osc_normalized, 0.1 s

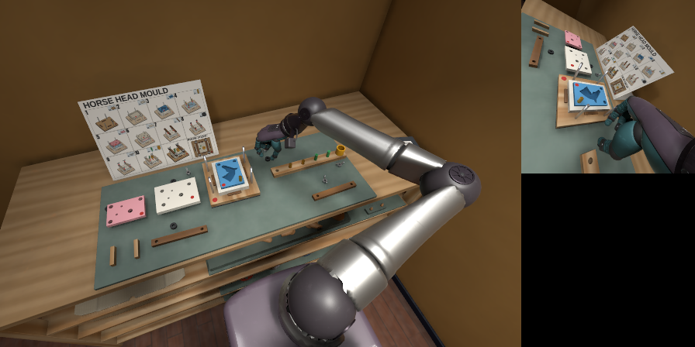R 535 -74 145, 2 3 -100, 63 77 3, 13, tips 15 27 124, 15 66 125, 7 43 74, -10 40 66, -22 39 59. Base. Camera 13 127 751, 59 -20 -78, -32 -95 0

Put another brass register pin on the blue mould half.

[0.015, -0.131, -0.072, -0.004, 0.004, 0.000, 0.74, 0.000, 0.000, 0.000, 0.000, 0.000, 0.000, 0.000, 0.000, 0.000, 0.000, 0.000, 0.000, 0.000, 0.000, 0.000, 0.000, 0.000, 0.000]
